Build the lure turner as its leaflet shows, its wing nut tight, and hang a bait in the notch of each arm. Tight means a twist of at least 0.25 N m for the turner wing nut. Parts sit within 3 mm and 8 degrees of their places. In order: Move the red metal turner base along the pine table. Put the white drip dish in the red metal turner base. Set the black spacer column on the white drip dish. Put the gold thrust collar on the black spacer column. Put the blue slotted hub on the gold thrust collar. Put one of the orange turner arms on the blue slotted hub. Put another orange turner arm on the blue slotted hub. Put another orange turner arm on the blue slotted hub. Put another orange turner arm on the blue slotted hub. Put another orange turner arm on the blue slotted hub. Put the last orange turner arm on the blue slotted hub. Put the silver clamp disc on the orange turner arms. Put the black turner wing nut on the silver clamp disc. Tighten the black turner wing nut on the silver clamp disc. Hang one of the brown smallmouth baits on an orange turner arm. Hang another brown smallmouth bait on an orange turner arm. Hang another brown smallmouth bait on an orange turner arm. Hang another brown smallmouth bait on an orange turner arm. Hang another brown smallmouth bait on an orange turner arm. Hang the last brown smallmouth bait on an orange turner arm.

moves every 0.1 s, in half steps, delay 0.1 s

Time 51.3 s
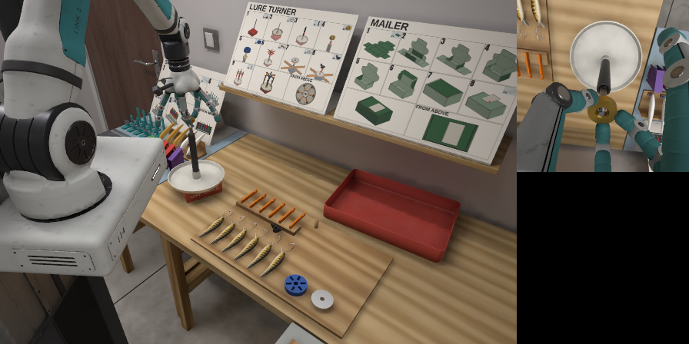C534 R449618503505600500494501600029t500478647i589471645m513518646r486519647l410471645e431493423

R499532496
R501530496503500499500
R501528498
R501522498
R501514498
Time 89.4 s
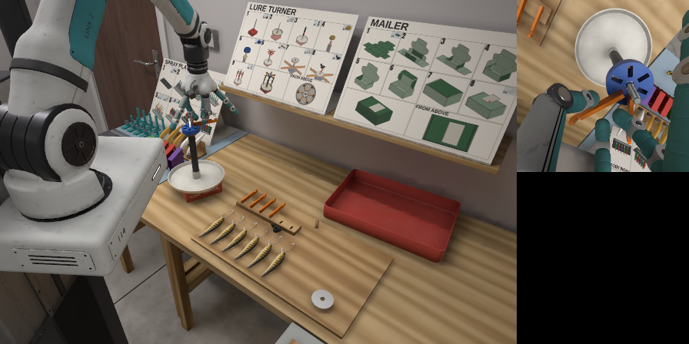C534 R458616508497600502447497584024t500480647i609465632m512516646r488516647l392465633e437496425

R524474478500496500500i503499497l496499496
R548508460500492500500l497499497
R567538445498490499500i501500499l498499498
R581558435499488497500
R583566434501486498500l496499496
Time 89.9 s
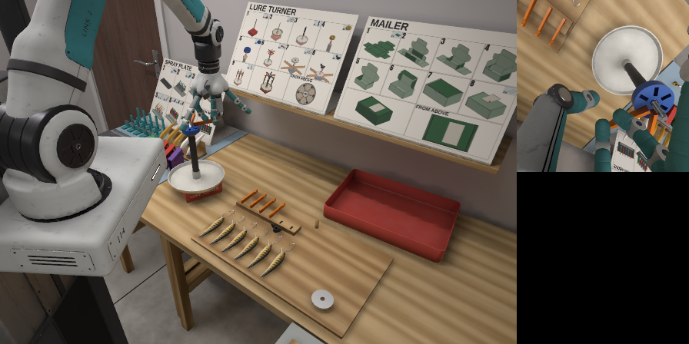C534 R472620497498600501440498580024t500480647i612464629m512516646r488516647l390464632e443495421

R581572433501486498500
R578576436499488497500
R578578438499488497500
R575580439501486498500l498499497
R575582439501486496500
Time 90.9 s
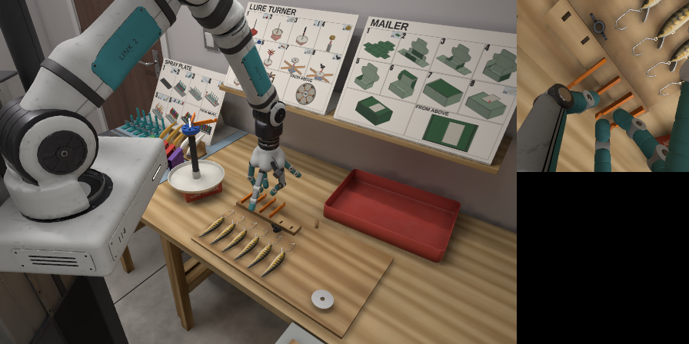C534 R512663465499600500423499564024t500480647i613464629m512516646r488516647l392465633e473515424

R523522480
hold
hold
hold
hold
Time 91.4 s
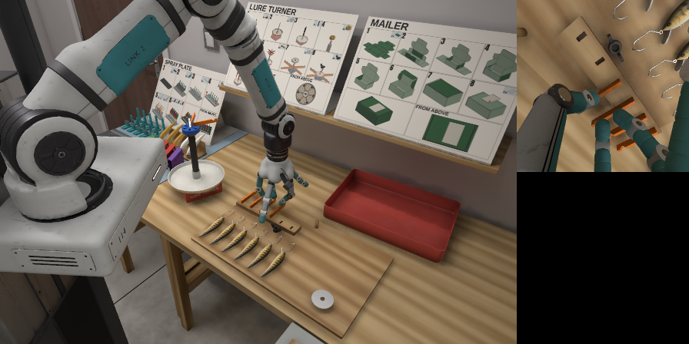C534 R516666463500600500422500563024t500480647i613464629m512516646r488516647l392465634e476517423

hold
hold
R496498499
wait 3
R499520496t500504500m498498500r502497500l495499496
R499540496t500505500m497497500r503496500
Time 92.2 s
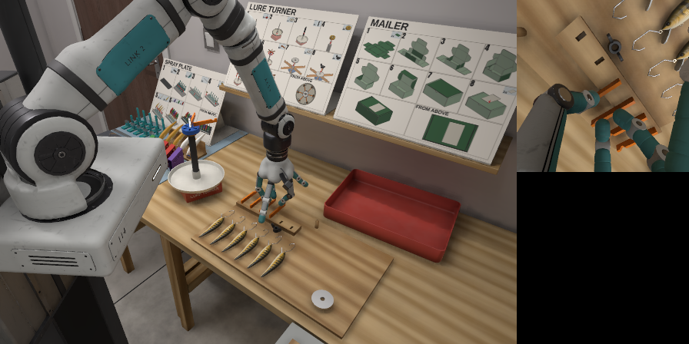C534 R515666463500600500422500563024t500480647i613464629m512516646r488516647l392465634e476519424

R499546496t500505500m497496500r503496500
R499536497t500505500m497496500r504496500l497499497
R497520497501500498500t500505500m497496500r504496500
Rt500505500m497496500r504495500
Rt500505500m497496500r503495500
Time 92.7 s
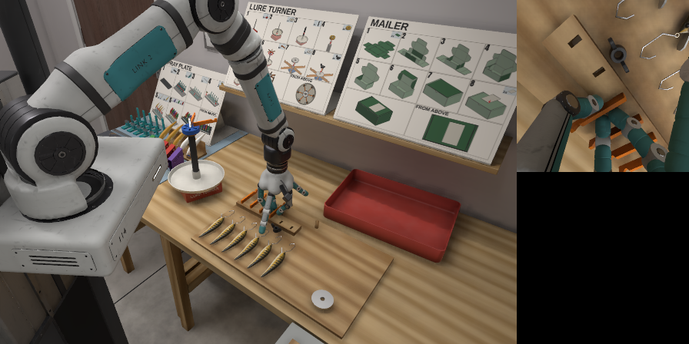C534 R515676462500600500422500563009t500489647i613464629m508511647r493510647l389464631e479524426

R498498499t500505500m497495500r504494501
Rt500501499m496495500r503497500
Rt500505497m497496497r504495496
Rt500512492i495501504m493492493r507491492l501500501
R499496497t500518488i494502505m491489489r510487488l504501503
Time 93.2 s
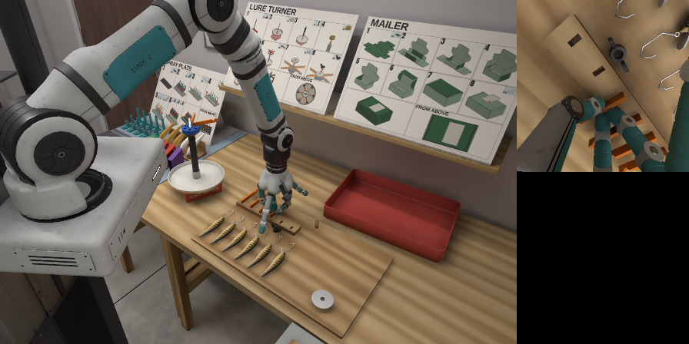C534 R515675462500600500422500563004t500490648i613464629m507508648r494507648l389464631e479524426

R499482497i494502505m490488490l507502505
R499466497i494502505l506502505
R496456499t500516490i494502505l506502505
R491452501500504500500i494502504l506502504
R472442515500518500500i494502504r510487490
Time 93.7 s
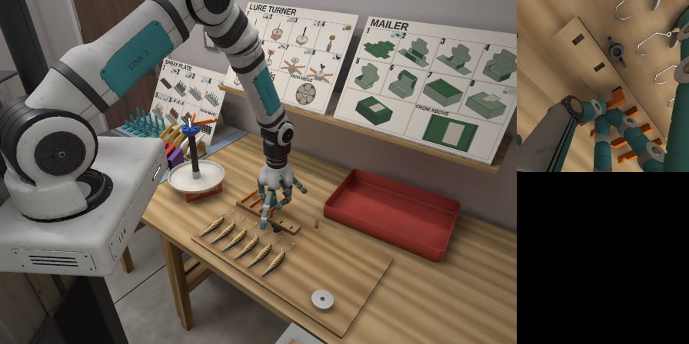C534 R515669462500600500422500563002t500492646i603466637m506508646r494507647l397467638e476518424

R452430527500534500500i494502504l503501502
R431422539500546500500i493502504m491489491l506502503
R419422546500556500500i493502504
R411422550499560502500i494502503
R411422550499560502500i495502503l505501502
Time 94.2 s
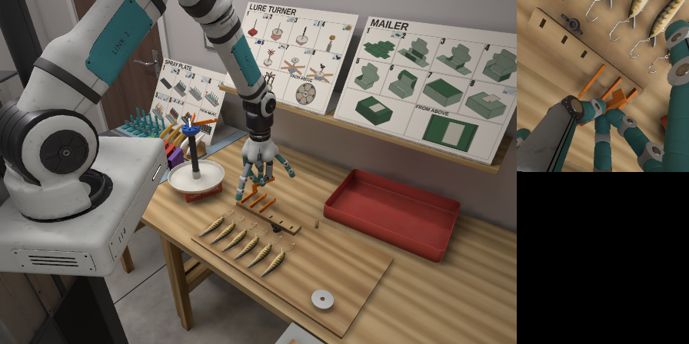C534 R499650472501600500453500588002t500492646i593469643m506508646r494507647l406470643e460504423

R414420549502560501500
R416418547502560501500
R416418547499558502500
R416420549499558502500
R415426551501560503500
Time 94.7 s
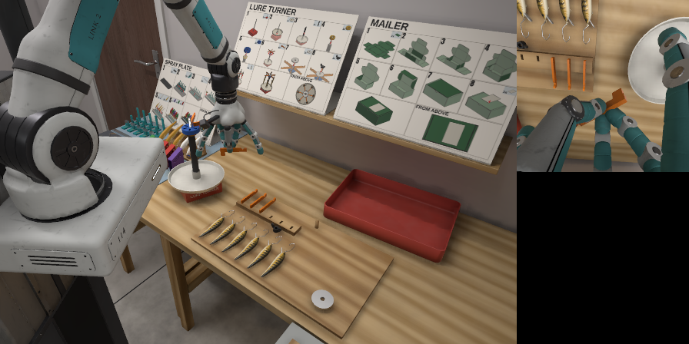C534 R476628486501600500506500600002t500492646i590471645m506508646r494507647l410470644e443493419

R416434549501558503500
R428456543499550502500
R446474533500538500500
R470490516500520500500
hold
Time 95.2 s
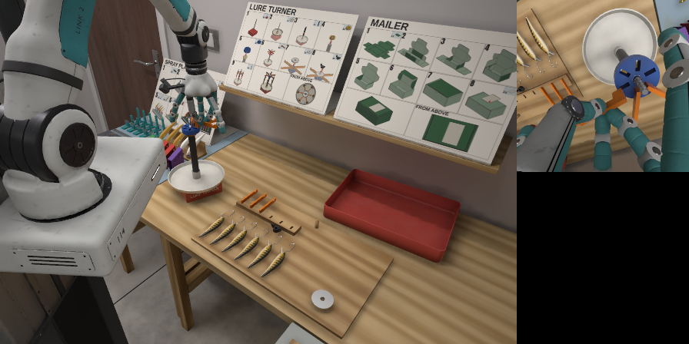C534 R458616498501600500548500587002t500492646i589471645m506508646r494507647l410470644e435491419

hold
R501500498501500503500
R501498498
R501498498
hold
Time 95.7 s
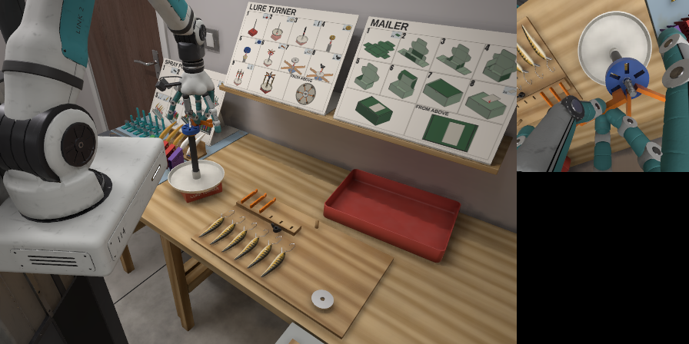C534 R458616498500600500549500587002t500492646i589471645m506508646r494507647l410470644e436491419

hold
hold
R501500496
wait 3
R497504497501496496500
R495508494504494495500
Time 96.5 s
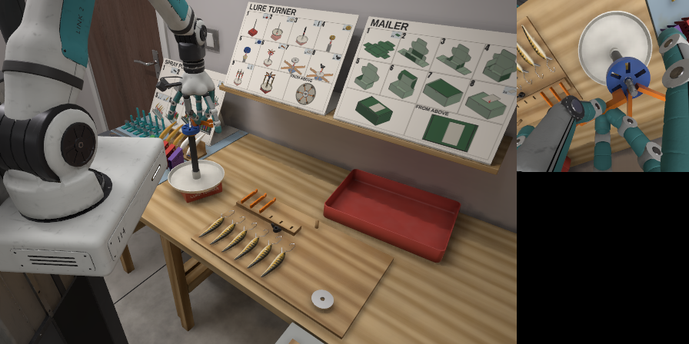C534 R458616498500600500549500587002t500492646i589471645m506508646r494507647l410470644e435491419

R497506495503496497500
R501504498
R503504499
R503504499
R501504498
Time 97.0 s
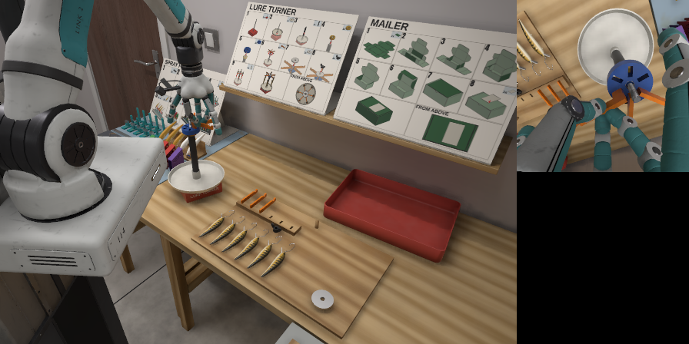C534 R458618498502600502547497588002t500492646i589471645m506508646r494507647l410470644e435492419

R499504497
Rt500517489m491490492r510488490
hold
R501498498
hold
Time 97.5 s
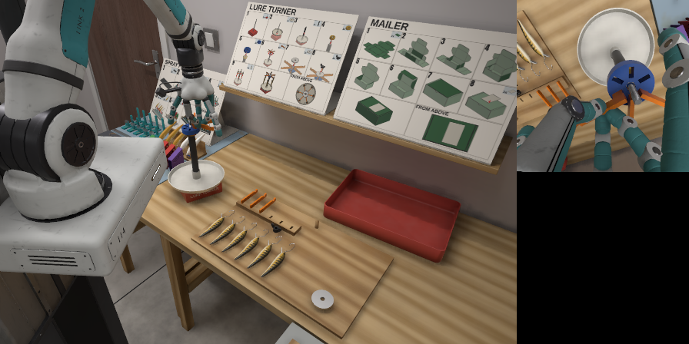C534 R458619498502600502547497588002t500492646i589471645m506508647r495508647l410470644e435492420

hold
R499504497
R499508497
R499510497
R499510497
hold
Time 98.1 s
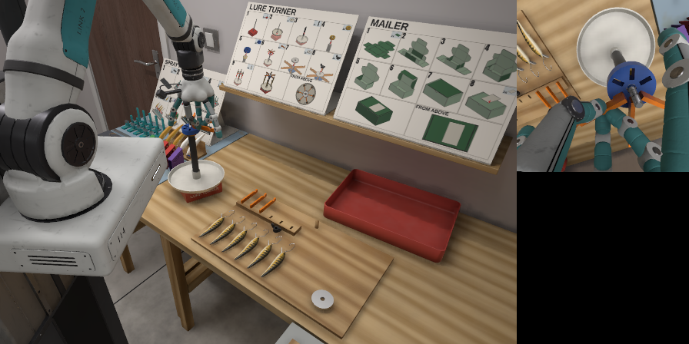C534 R458621498502600502547497588002t500493646i589471645m506508647r494508647l410470644e436493421

hold
hold
hold
R501500498503502499500t500508495m495494496r505493495
Rt500501500m500499500r500499500
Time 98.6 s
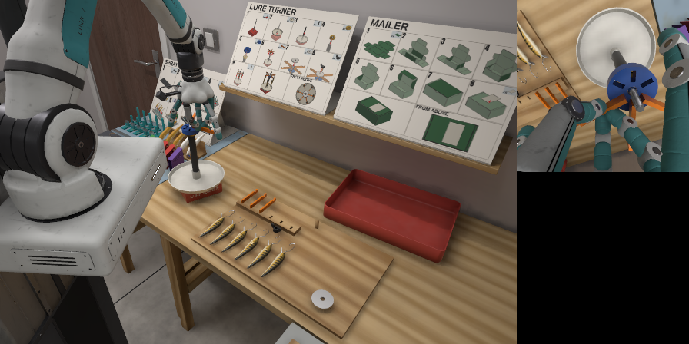C534 R457622498502600502547497588002t500493646i589471645m506508647r494508647l410470644e436493421

Rt500499500m500501500r500501500
Rm500501500
Rt500500499m500501499r500500499
Rt500499499m501501499r500501499
Rt500495499i502499499m503503499r497503499l499500499
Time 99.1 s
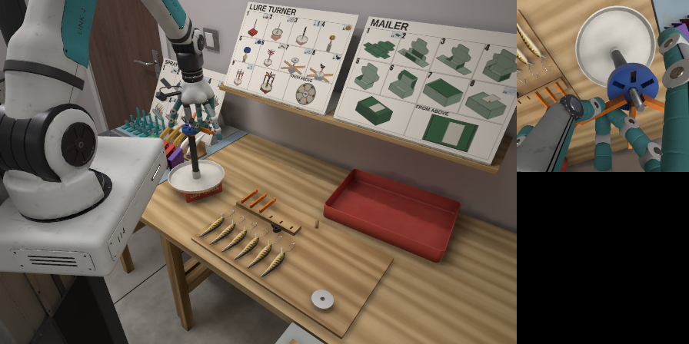C534 R458622498503600503547496588007t500490646i589471645m508510647r493510648l410470644e436493421

Rt500490500i512496493m504506500r495506499l489497494
Rt500490501i516495490r495506500l484495490
R499492497t500494501i516495489l486495491
R499468497i512496491l490497493
R501444498500498500500i508497493r500501500l493498495
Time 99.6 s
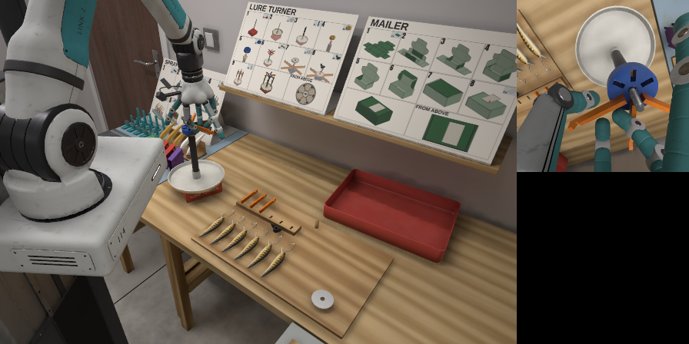C534 R457621498503600503547496588024t500480647i606466635m512516647r488516647l396466636e435492419

R508438496500496500500i505498496l494498496
R519448491498490499500l495498496
R547476483497474501500i503499497
R577504476497458501500l499500499
R589538469498448499500i501500499
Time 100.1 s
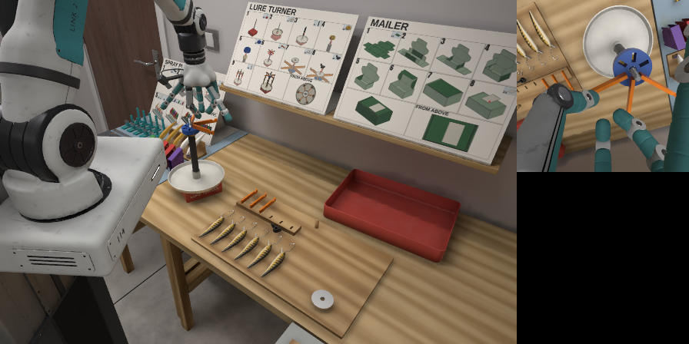C534 R465610495502600502534497594024t500480647i612463630m512516647r489516647l387463629e438489414

R588564466498442499500
R578584465498442499500
R569594465498446499500
R560600462499448497500
R557600459501448498500
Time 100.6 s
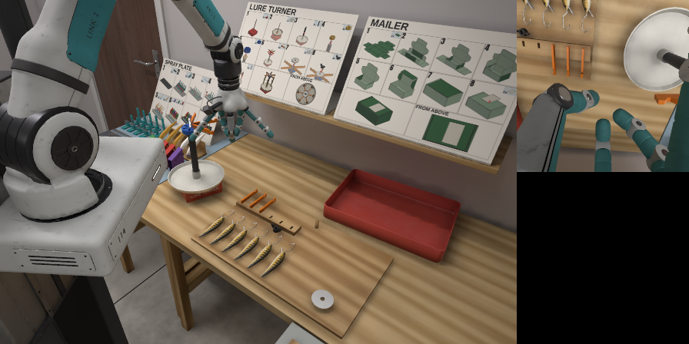C534 R486630487501600501483499599024t500480647i613463629m512516647r488516647l387464629e451498422

R554598454500446500500
R555594450498446499500
R558588449499444497500
R558582449501444498500
R547568456500454500500
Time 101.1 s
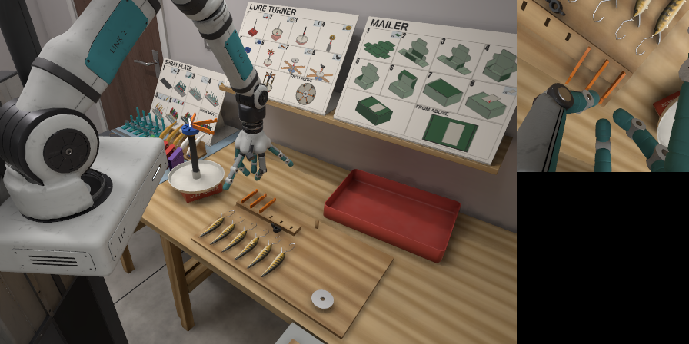C534 R502656474500600500437500578024t500480647i613463629m512516647r488516647l387464629e467512426

R532552470500466500500
R515526484501480498500
hold
hold
R496498499
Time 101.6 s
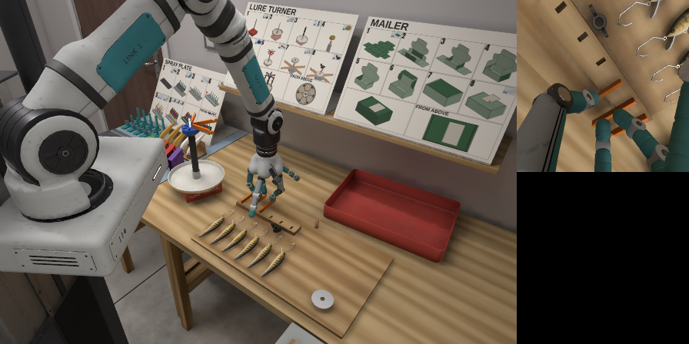C534 R508666469500600500422500562024t500480647i613463629m512516647r488516647l387464629e472517427

hold
hold
hold
R496498499
hold
hold
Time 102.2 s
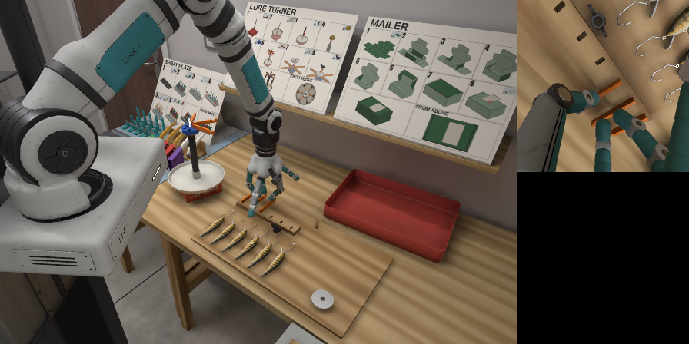C534 R508666469500600500422500563024t500480647i613463629m512516647r488516647l387464629e471517427

hold
R499520497t500504500m498497500r502497500
R499540496t500505500m497496500r503495500
R499546496t500505500m497496500
R499536497t500505500m497495500r503495500
R499520497t500505500m497495500r504495500
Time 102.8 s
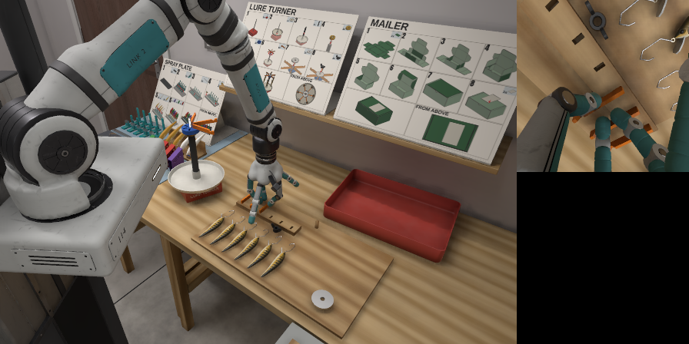C534 R508674468500600500422500563015t500485647i613463629m509513647r491512647l387464629e474523430

Rt500505500m497495500r504495500
Rt500506499m496495499r504495499
Rt500506500m495494501r505493501
Rt500503498m497496497r505494499
Rt500509494i496501504m493492493r506492493l504501504
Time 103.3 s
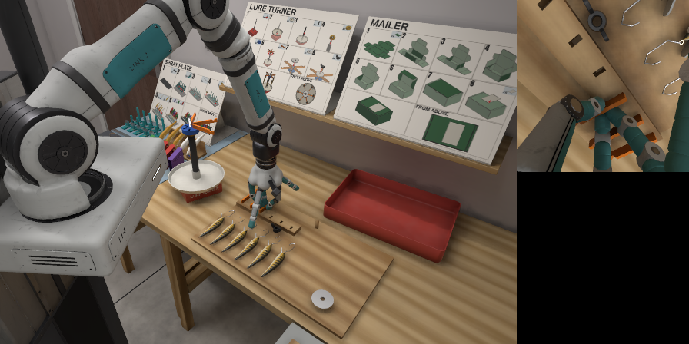C534 R508675468500600500422500563004t500490648i613463629m507508650r494507650l387464629e474524430

Rt500516488i494502505m490488488r509488487l506502505
R499498497t500517488i494502505m489488489r510488487l506502505
R499482497t500517489i494502505m490487490r510487489l506502505
R496464499t500516491i494502505l506502505
R496454499500502500500i494502505l506502505
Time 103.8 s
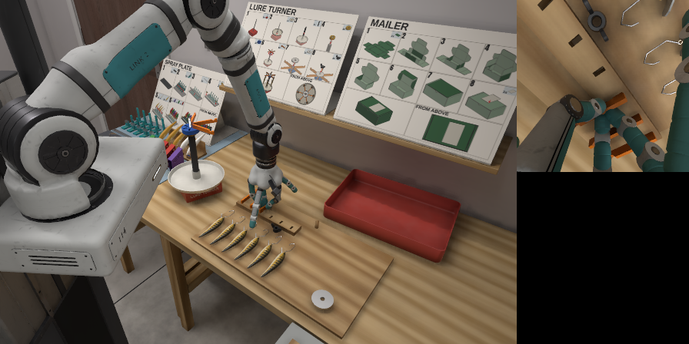C534 R508673468500600500422500563002t500492646i606466635m506508647r494507647l395466636e473521429

R492448500500508500500i494502504l506502504
R474434502500530500500i495502503
R456420505500554500500
R438414506499572502500t500515490i495501503l504501502
R427414507499584502500i494502503m491486490l505502503
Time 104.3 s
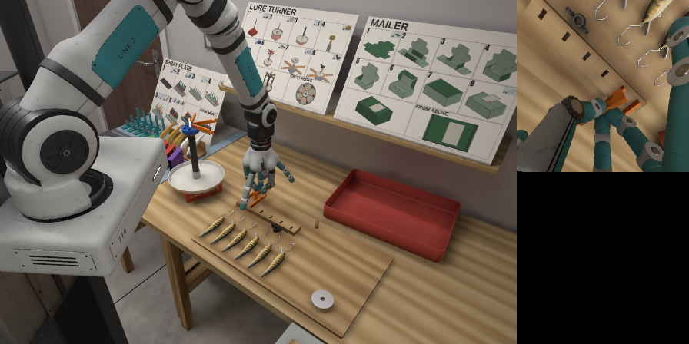C534 R502656469501600500443500582002t500492646i598469641m506508647r494507648l402468641e464507424

R422414507500590500500
R420414507500590500500i496501502l505501502
R419414511499588502500i496501502
R418416514499586502500l503501501
R416422520499586502500l502501501
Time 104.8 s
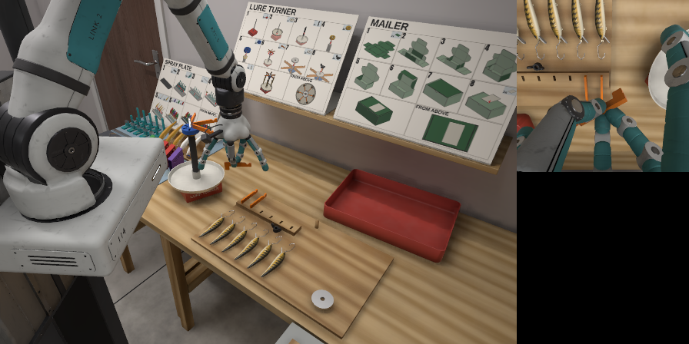C534 R481633473501600500522500598002t500492646i590471645m506508647r494507648l409470644e446491414

R416430527499584502500
R422444537501582503500
R426458542502582501500
R431470548500584500500
R436478551499586502500
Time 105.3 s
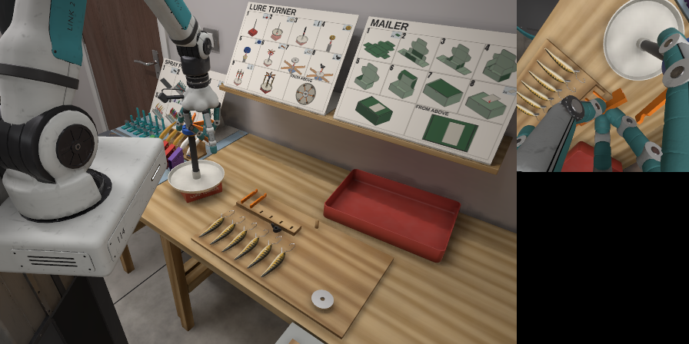C534 R459618482501600500584499554002t500492646i589471645m506508647r494507648l411471645e434486411

R447488549501578503500
R463494539502564501500
R478496525500542500500
R491498510500518500500
R498500499502504501500
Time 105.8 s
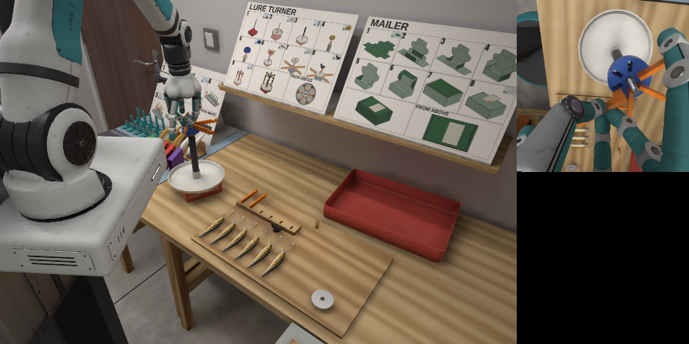C534 R449616493501600499600499500002t500492646i589471645m506508647r494507648l411471645e432489415

hold
R501498496
hold
hold
R503498499
hold
